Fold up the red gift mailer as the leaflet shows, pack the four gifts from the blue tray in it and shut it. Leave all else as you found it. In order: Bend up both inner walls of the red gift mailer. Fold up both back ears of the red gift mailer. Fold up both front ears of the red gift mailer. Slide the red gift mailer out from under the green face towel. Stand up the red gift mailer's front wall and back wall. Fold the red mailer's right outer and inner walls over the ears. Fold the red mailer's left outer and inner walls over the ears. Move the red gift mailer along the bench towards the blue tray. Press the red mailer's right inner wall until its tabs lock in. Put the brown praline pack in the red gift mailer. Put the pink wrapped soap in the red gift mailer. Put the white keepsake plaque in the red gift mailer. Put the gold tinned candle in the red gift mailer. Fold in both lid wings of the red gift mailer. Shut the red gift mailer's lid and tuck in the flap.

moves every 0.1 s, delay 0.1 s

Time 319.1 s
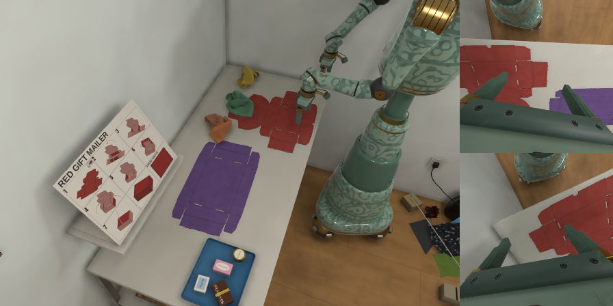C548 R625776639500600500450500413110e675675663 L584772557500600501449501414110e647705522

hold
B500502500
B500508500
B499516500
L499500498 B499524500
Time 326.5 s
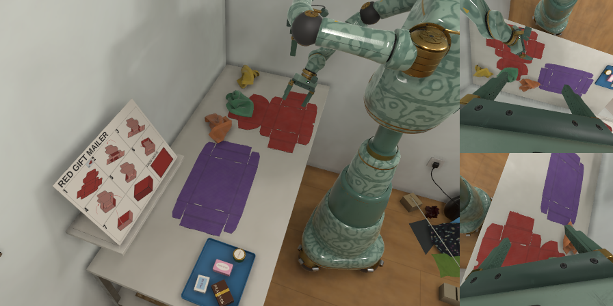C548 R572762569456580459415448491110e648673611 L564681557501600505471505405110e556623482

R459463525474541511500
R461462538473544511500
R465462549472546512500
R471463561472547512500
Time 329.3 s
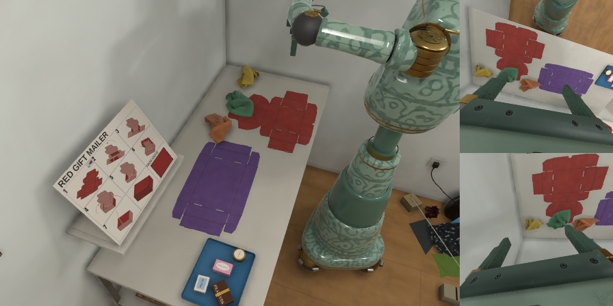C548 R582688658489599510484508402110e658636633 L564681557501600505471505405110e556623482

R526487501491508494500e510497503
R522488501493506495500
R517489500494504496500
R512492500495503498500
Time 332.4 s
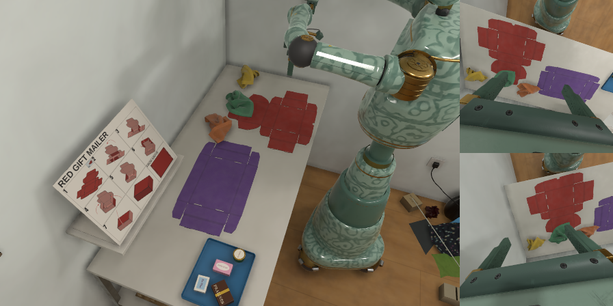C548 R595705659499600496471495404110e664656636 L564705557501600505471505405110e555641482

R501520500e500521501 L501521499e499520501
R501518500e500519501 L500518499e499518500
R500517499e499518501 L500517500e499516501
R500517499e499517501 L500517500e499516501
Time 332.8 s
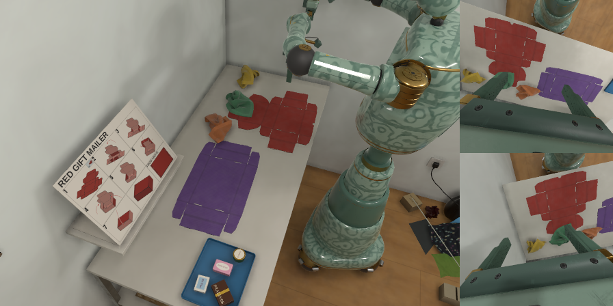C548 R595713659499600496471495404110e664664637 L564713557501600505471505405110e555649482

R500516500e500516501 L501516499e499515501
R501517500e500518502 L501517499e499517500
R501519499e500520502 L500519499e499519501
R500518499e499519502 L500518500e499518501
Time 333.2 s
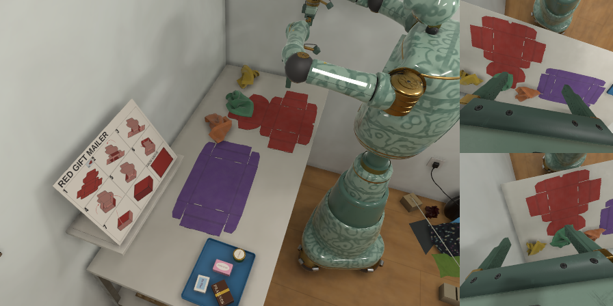C548 R595720659499600496471495404110e664672637 L564720557501600505470505405110e555656483

R500518500e500519502 L500518500e499517501
R500521500e500522502 L501521500e498520501
R501522500e500523502 L501522500e498521501
R500520500e500520502 L500519500e498519501
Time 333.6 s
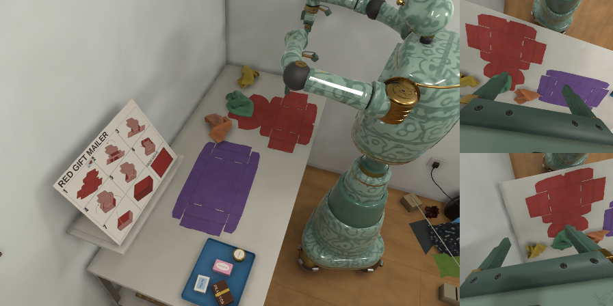C548 R595729659498600496471495404110e664680638 L564729557501600505471505405110e554664483

R500519500e500520502 L500518499e498518501
R501519499e500520503 L500520499e497518501
R501520499e501521503 L500520499e497519502
R500521500e500522502 L500522500e497520502
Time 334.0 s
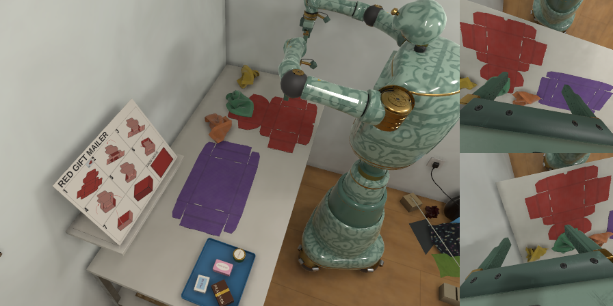C548 R595737659499600496471495404110e664689639 L564737557501600505471505405110e553672483

R500518500e499519502 L500518500e497518501
R500516499e499517502 L501516500e497515502
R501515499e500516503 L501515499e498515501
R501517500e500518503 L501517499e497517501
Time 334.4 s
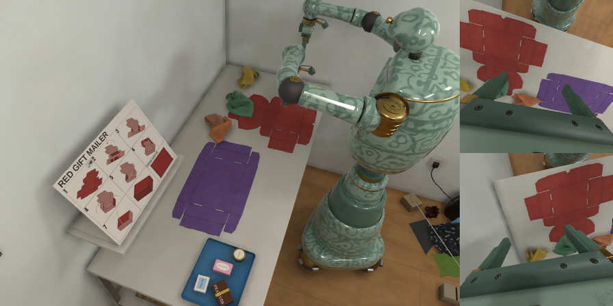C548 R595745658499600496471495404110e664697640 L564745557501600505471505405110e552679483

R500518500e500519503 L500518500500500499500e497518501
R500518500e500518503 L500517500e497517501
R500517500e500517503 L500517500e497516501
R501517499e500518503 L500517499e497516502
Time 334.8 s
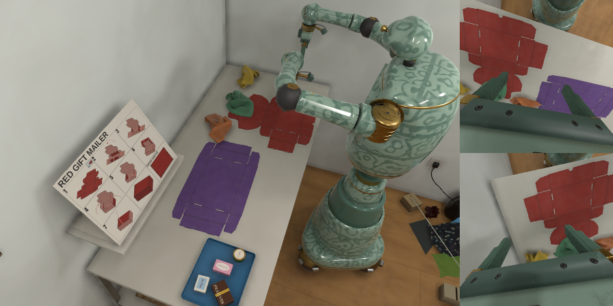C548 R595752659499600496471495404110e665705641 L564752557502600505471505405110e551686484

R501516499e500517503 L500517499e497516502
R500515500e500515503 L500515500e497514501
R500515500e499516503 L501515500e497514502
R501516500e500517503 L501515500e496514502
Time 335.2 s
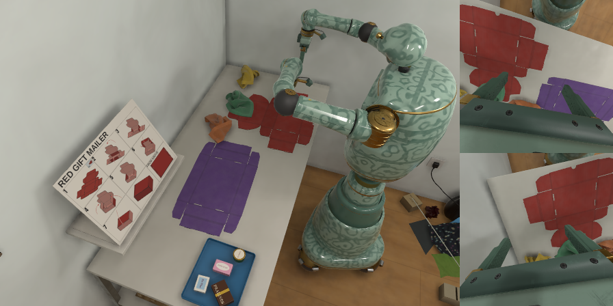C548 R595759659499600496471495404110e665711642 L563759557502600505471505405110e549693484

R501516499e500516504 L500516499e496515502
R500518499e500518504 L500518499e496517502
R500518499e499519504 L501518499e496517502
R500517500e500518504 L501517500e496516502
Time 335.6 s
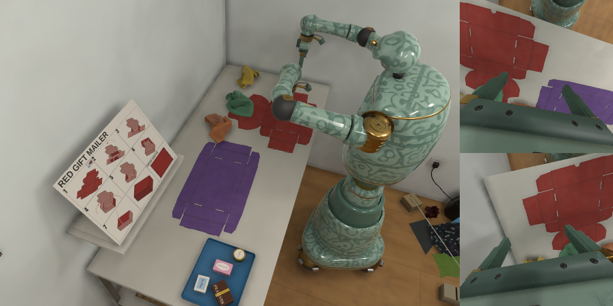C548 R595767659499600496471495404110e666719644 L563766557502600505471505405110e548699484

R501517500e500518504 L501518500e496517502
R501517499e500518504 L500518500e496516502
R500516499e500517504 L500516500e496514502
R500516500e500517504 L500516499e495515502
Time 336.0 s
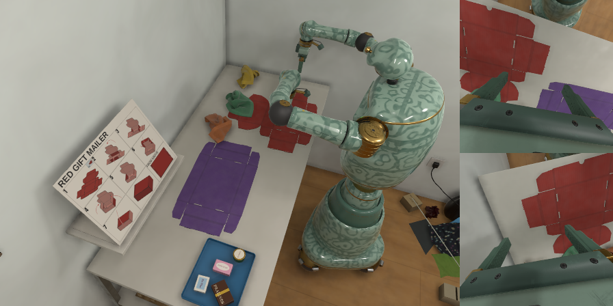C548 R595774658499600496471495404110e666726645 L563774557502600505471505405110e546706485

R501516500e500517505 L501516499e495514502
R501513500e500517505 L501513500e495513502
R501509499e500513504 L501509500e497509502
R501505499e501508502 L500505499
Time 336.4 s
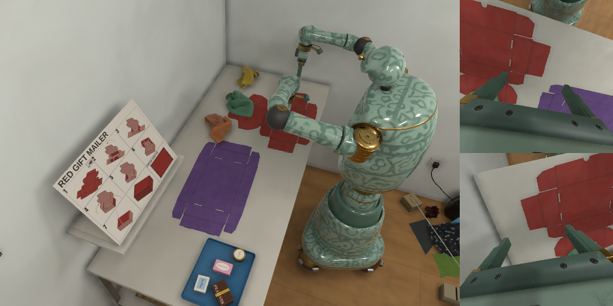C548 R595780659499600496471495404110e666734647 L564780557502600505471505405110e544712485

L501502499500500501500
L501501499
hold
R500501500
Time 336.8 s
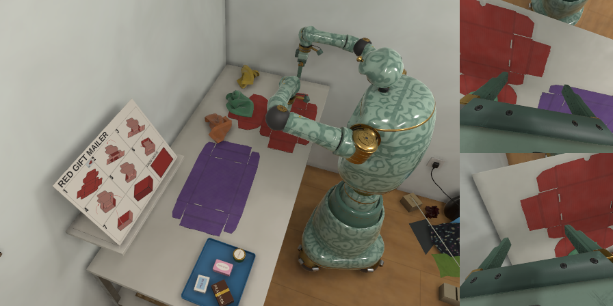C548 R595781658498600496471495404110e667735648 L564781557501600505471505405110e544712486

hold
hold
R500504500e500502501 L500504500e500500501
R500512500e499509503 L500512500e499504503
R500521500500500499500e499518504 L500521500500500499500e497510504
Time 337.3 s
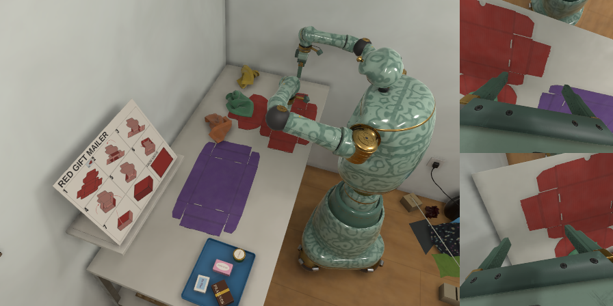C548 R595781658498600495471495404110e666736648 L564782557501600505471505405110e544712486

R500527500e500523505 L500526501e495515504
R500528500e501524505 L500527500e495517505
R500523500e501522505 L500523499e495516504
R500518499e501520505 L501519499e495513504
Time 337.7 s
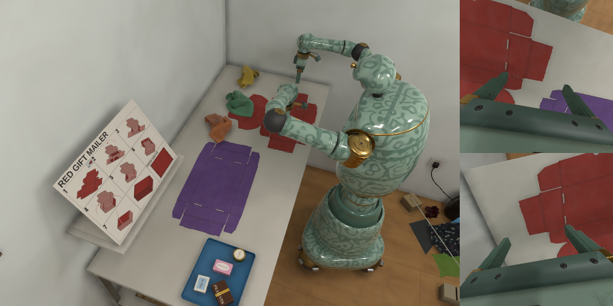C548 R595792659500600495471496404110e666744650 L563792557502600504471505405110e542718488

R501514499e502519506 L501514499e496510504
R501507500500500501500e502512504 L501506500500500501500
R501500499
hold
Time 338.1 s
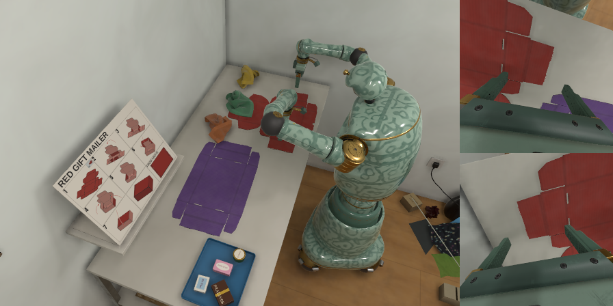C548 R595799659499600496471495404110e667752652 L563798557502600504471505404110e540722489

hold
hold
R502523503500500499488 L502522500500500500488
R505543504500500499475 L505542500500500500475
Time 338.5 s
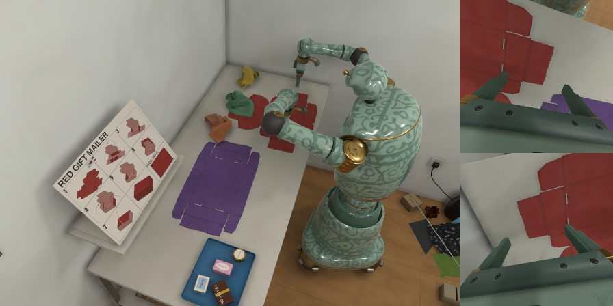C548 R595798658498600496471495404110e667752652 L564798557501600505471505404110e540722489

R506554505 L506553500
R505550505 L506549500500499500500
R504537502 L504536499
R502523500 L502522499
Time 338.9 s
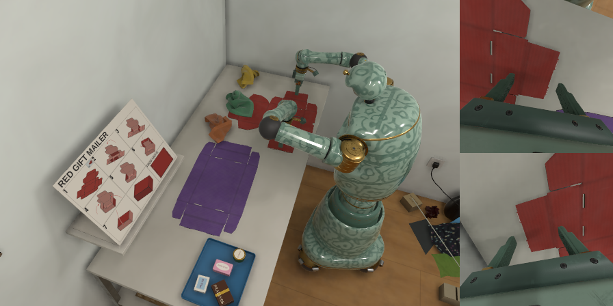C548 R597817660500600495471495404085e669760651 L566817557501600504471504404085e539733494

R500514500 L501515500
R500513500 L501513500
R500508500 L500508500
hold
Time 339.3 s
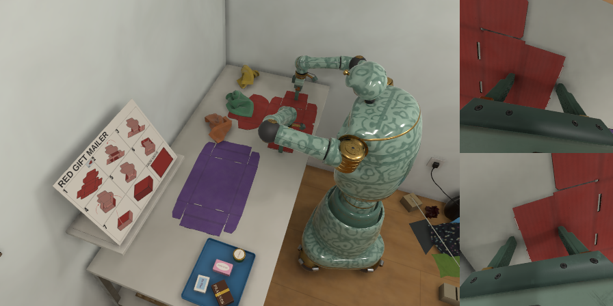C548 R597825661499600496471495404084e669763650 L566824557501600504472504404085e539738495

hold
R500503497 L501503501
R499502495 L501502503
R498501491 L503501508
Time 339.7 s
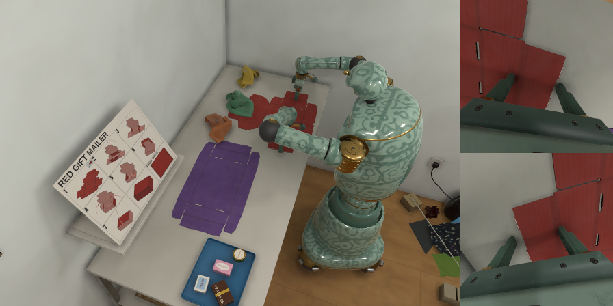C548 R597825661499600497471497404085e668763650 L566824558501600503472503404085e539738496

R496501487 L504501512
R497501490 L504501510
hold
hold
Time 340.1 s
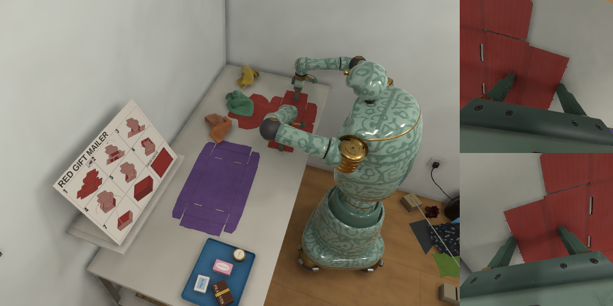C548 R596825658499600497471497404086e668763650 L567825560501600503472503404086e540739499

R499496496503500499500 L501495503497500501500
R498490496509500497500 L502490505492500502500
R498486494512500496500 L502486507489500503500
R497487491511500496500 L503486508488500504500
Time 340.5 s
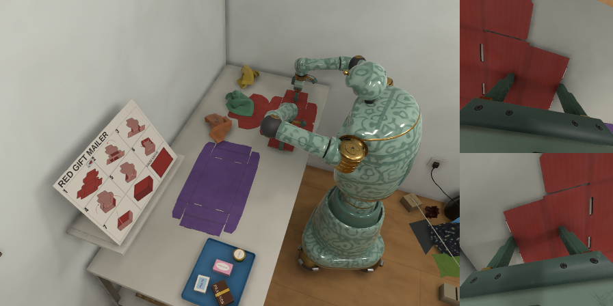C548 R596823658501600504471504404087e668762650 L567823561499600496471496404087e542737502

R496488489511500496500 L503488509488500504500
R496490488511499496500 L504489510489500504500
R495492486510499496500 L504490512490500504500
R495493486510500497500 L505492513490500504500
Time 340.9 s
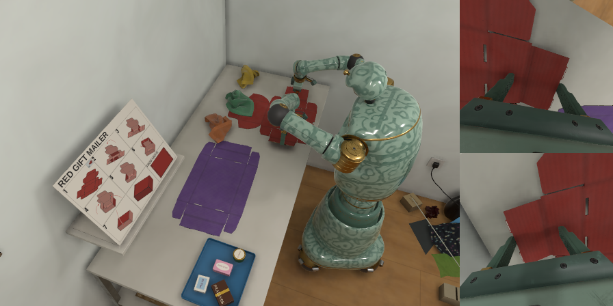C548 R596818656507597523472524407087e664760650 L568818563494597477472476407087e549732514

R495495485509500497500 L505494514490500503500e522506526
R495498487507499497500 L504496512492500502500e516512520
R498501495499499500500 L501500504500500500500e498508500
R501505504491499503500 L498505495509500498500
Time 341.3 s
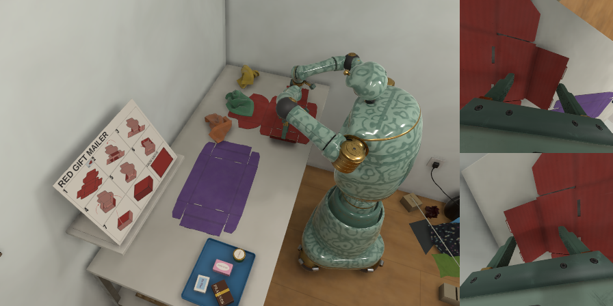C548 R594815651512592538473540412087e657758649 L569815567489592462474460412086e558734525

R503508509486499505500 L497508489514500496500
R504508510485500505500 L497507488515500495500
R505502512486500504500 L496501486514500495500
R505495514488500504500 L495494485512500496500
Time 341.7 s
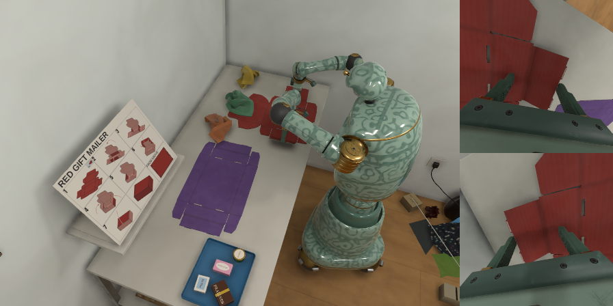C548 R595817655508597525472526407086e663760650 L568817563493597475472474407085e549734515

R504493511493500503500 L497493489507500498500
hold
hold
hold
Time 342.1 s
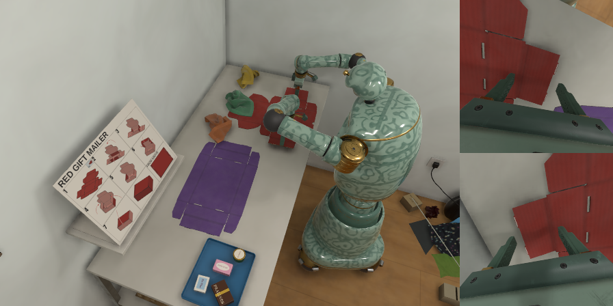C548 R596816659504599513472514405085e667759651 L567815559496599486472486405085e544733505

R489492497493501502500 L492492507507500498500
R476485494487501504500 L483485518513500496500
R462488488488500504500 L474488530512500496500
R453496483493500503500 L471497540508500497500
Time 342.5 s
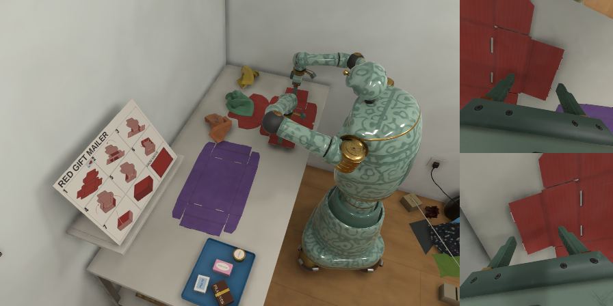C548 R592813658502600504471505405085e663758650 L563812563498600495471495404085e542733501

R449502480496500502500 L470502546505500498500
R451503480497500501500 L472503543503500499500
R468502486 L482502528
R487500494500500501500 L493500512502500501500
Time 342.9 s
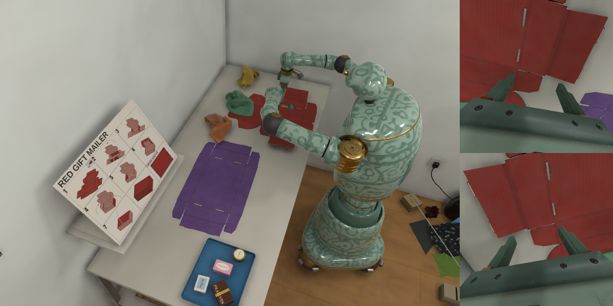C548 R572813650500600496471496404085e644760645 L551812580502600503471504404085e544740508

hold
hold
hold
R500500500
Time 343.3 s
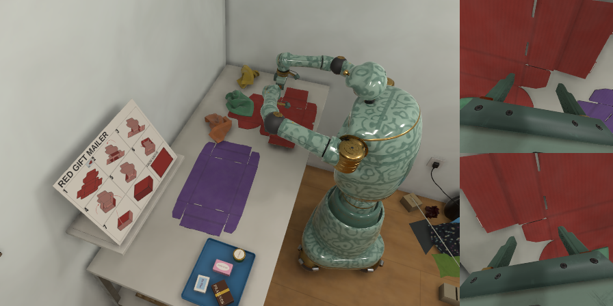C548 R569813649499600495471495404085e641760644 L549812583502600505471505404085e545741510

R500503500 L501503500
R500518503 L500519503
R500534506 L500535506
R499534505 L500534506
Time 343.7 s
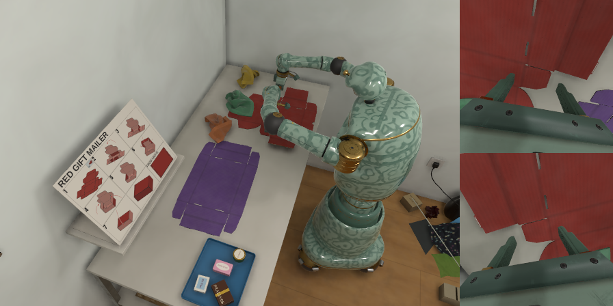C548 R568816649499600495471495404085e641761644 L549815584501600505471505404085e545743510

R499521500 L501521504
R499507493 L503508506
R498503489 L505503509499500500500
R497498490502500499500 L505497510497500500500
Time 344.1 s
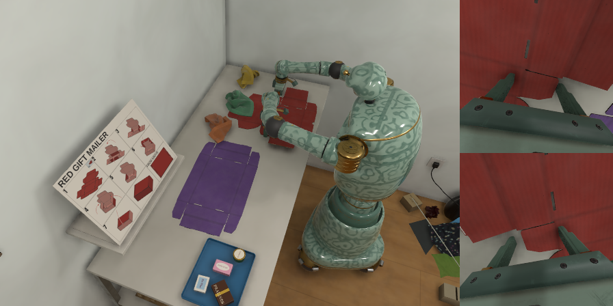C548 R568825650499600496471496404086e640766642 L549824586501600504471504404086e548750514

R497491492505500498500 L504491508495500502500
R498486493508499497500 L503486506493500503500
R497483490509499497500 L504484507492500503500
R497486488509500497500 L504485509491500502500
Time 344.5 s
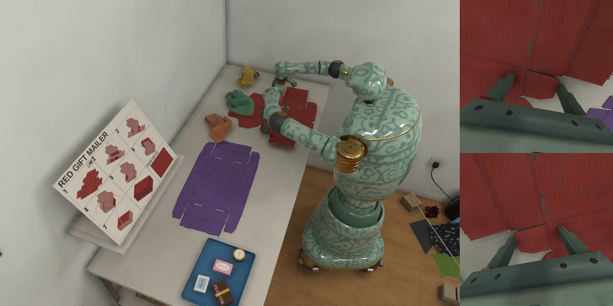C548 R567822648502600505471505404087e639764642 L549822588499600495471495404087e553749520

R496489489507500498500 L504489510493500502500
R498497495500500500500 L503497504499500500500
R501504502493499502500 L500504496506500498500
R503504509491500503500 L497504489509500497500
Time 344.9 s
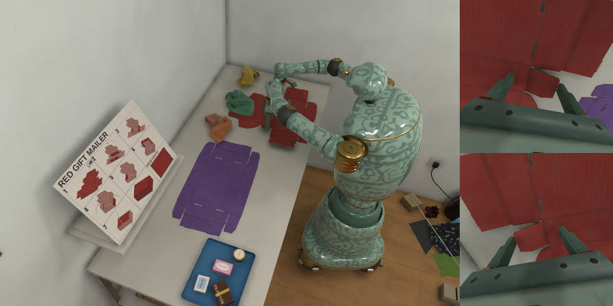C548 R567818646505599514471515405086e637762642 L550817590496599486472485405086e558748526

R505499514491500503477 L496499485509500497477
R507496517488500504500 L496496482512500496500
R507497517483500506479 L495497482517500495471
R505499515481500507500 L495499484519500494500
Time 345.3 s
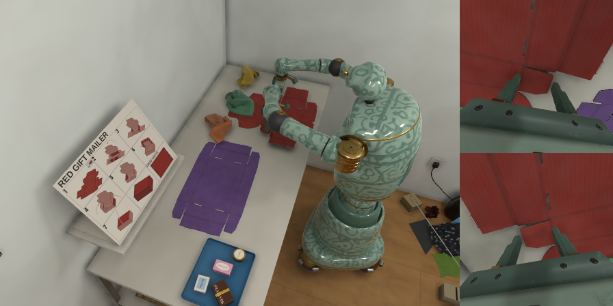C548 R568818651501600501471501404063e640762643 L549818585500600499471498404062e548746515

R504500513481500507495 L496501487519500493494
R503504506481500506500 L499504493519500493500
R501507500482501506496 L501507499519500494497
R499507494483501506500 L502508504518500494500e493521472
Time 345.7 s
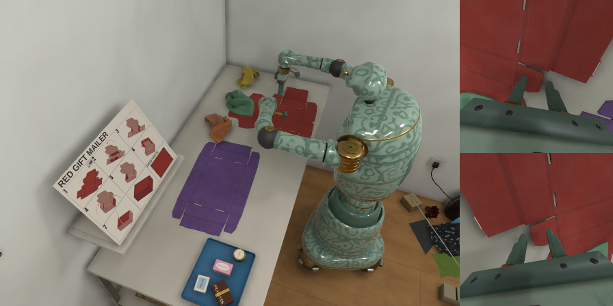C548 R570819656493596473472472408039e641764643 L547818580508596526472527408038e538750494

R497504490484500506500 L503505508516500495500
R497494488489500504500 L504494511511500496500
R496484485 L505484514505500498500
R493479479499500500500 L508478521
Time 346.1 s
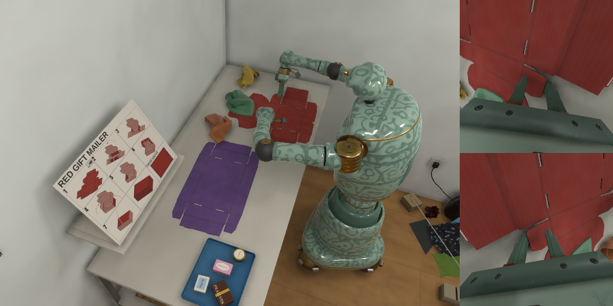C548 R569820653486587453475451417035e638767641 L548820582514588546475548416036e536757486

R491479474 L509479527501500500500
R490485469 L510485532
R489491465 L511491535
R489503464 L512502535
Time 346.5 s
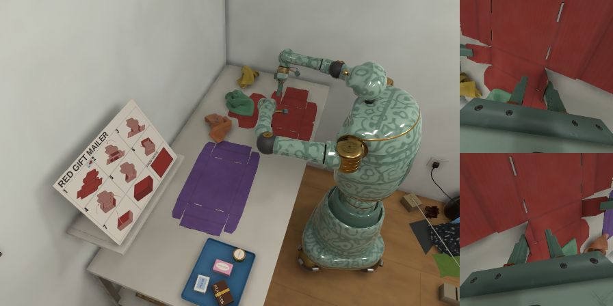C548 R566812643486587453475451417035e641765643 L551812593515587548475550417035e538754495

R490513467 L511513532
R492522474 L509522525
R495523482 L506524517
R498515491 L503516508
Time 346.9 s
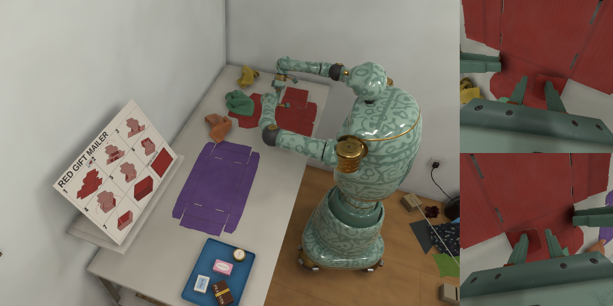C548 R562817630486587452474451417035e640769641 L555816606515587548475550417035e545757508

R499505497 L501506502
R500503498
hold
R500499499 L500499499
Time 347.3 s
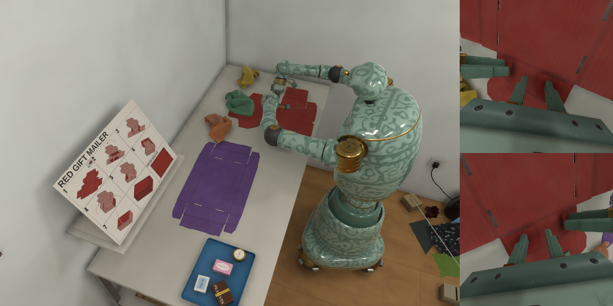C548 R561820628486587453474451417035e640771640 L556819608514587548475550417035e547760510

R503481507 L498481492
R506461515500500500504 L496461483499499500503e486472484
R514450519506500499500e511468513 L500451476494499502500e489458487
R524456517512500496524 L509456471487500504525
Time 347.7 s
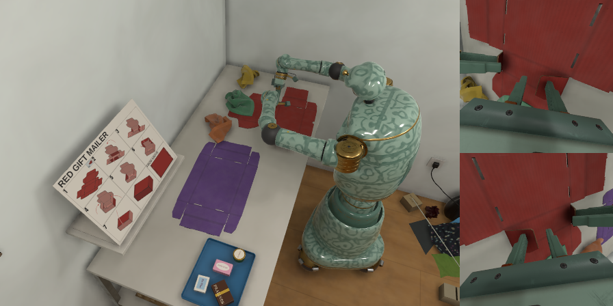C548 R563810632486587453474451416039e641767642 L555809604514587547476549416038e544754507

R539475516516500494500 L522475465483501505500
R551495514517500494520 L533495459482501505519
R557506512517499494500 L540506457482500505500
R559510509516499494500 L543509458483500505503
